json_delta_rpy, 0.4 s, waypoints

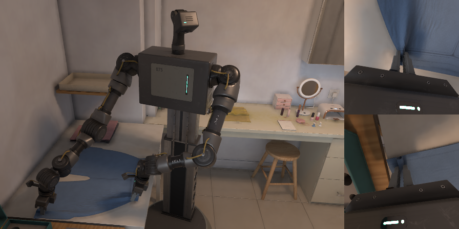R 604 -463 37, 9 -26 -96, -95 -32 0, 10. L 374 -107 37, 11 -33 -94, -95 -33 0, 9. Base. Camera 1311 401 1062, -84 -28 -46, -33 94 3

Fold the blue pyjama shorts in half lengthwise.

{"right": {"position": {"x": 1.3, "y": -0.4, "z": -3.7}, "rotation": {"roll": -0.3, "pitch": 0.0, "yaw": 0.2}, "grip": 0.04}, "left": {"position": {"x": 0.8, "y": 1.5, "z": -4.1}, "rotation": {"roll": 0.1, "pitch": 0.0, "yaw": 0.1}, "grip": 0.04}, "base": {"forward": 0.1, "left": 0.0, "turn_left": 0.0}}
